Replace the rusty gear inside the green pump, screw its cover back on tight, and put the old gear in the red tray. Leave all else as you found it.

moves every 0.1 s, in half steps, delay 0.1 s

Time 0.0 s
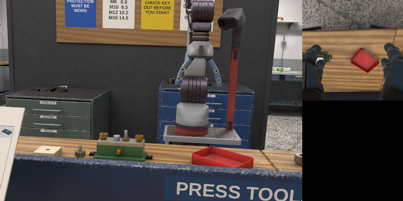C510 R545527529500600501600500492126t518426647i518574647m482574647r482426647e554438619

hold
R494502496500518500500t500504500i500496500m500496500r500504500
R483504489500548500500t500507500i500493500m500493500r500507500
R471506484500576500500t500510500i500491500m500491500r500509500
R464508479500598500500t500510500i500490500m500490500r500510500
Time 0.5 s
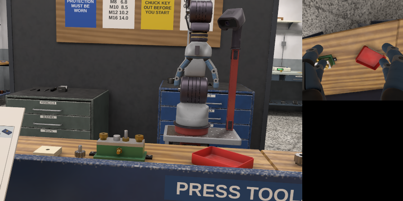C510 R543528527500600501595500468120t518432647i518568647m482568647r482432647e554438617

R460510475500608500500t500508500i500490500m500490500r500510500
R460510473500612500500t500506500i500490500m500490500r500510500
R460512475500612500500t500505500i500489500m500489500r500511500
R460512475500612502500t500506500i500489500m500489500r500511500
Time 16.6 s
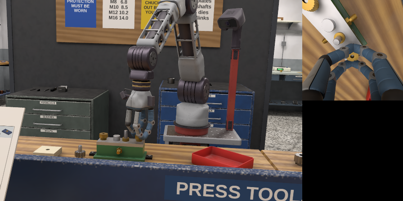C510 R495568496500600500563500578000t520498644i518504646m482501645r482495645e530450564

R500490500500516500500t499487502i500511501m500513502r500490501
R500482500500536498500t499489502i500511502m500513503r500490502
R500478500500558498500t499495501i500507501m500509501
R500484500498584500500t499500500i500501500m500502500r500499500
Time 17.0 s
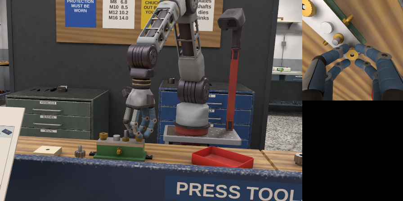C510 R495566496500600500574500567013t519485647i518514646m482514647r482486646e530449565

R500492500500606500500t500502500m500499500r500501500
R500498500500614500500i500498500m500497500
R500500500500616500500m500498500r500501500
R500500500500616500500
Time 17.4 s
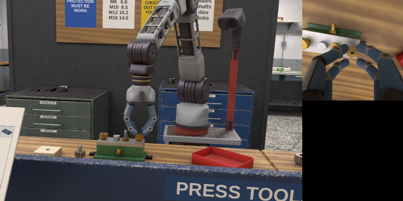C510 R495564496500600500600500501015t518485647i518516647m482516647r482485647e531449566

R500502500500616500500
R500500500498618500500
R500500500498618500500
R500500500500616498500
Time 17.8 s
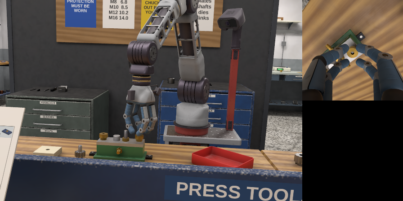C510 R495564496500600500565500424014t518485647i518515647m482515647r482485647e531449566

R500500500500616498500
R500500500498616500500
R500500500498616500500
R500500500500618500500
